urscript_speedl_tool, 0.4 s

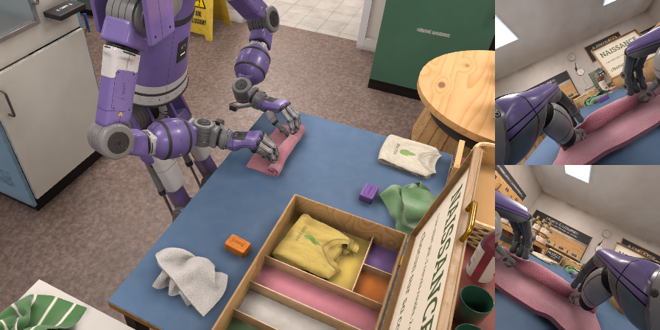R 79 869 1021, 71 70 -11, 65 -71 -26, 9, tips 15 35 124, 21 59 126, 4 59 125, -13 57 121. L 140 869 1142, 51 70 -51, -60 71 37, 12, tips 15 -34 124, 21 -61 125, 4 -60 125, -13 -59 122. Base. Camera 1699, 0 66 75, 100 0 0

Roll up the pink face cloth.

speedl(in_tool([0.006, -0.008, -0.022, 0.41, 0.00, 0.07]), a=5) # right
rq_move(200) # right
set_thumb([0.000, -0.009, 0.000]) # right
set_index([0.000, 0.009, -0.001]) # right
set_middle([0.000, 0.010, 0.000]) # right
set_ring([0.000, 0.013, 0.000]) # right
speedl(in_tool([0.007, 0.010, -0.022, -0.42, -0.01, -0.07]), a=5) # left
rq_move(193) # left
set_thumb([0.000, 0.007, 0.000]) # left
set_index([0.000, -0.010, 0.000]) # left
set_middle([0.000, -0.010, 0.000]) # left
set_ring([0.000, -0.010, 0.000]) # left
set_base([0.000, 0.000, 0.000])
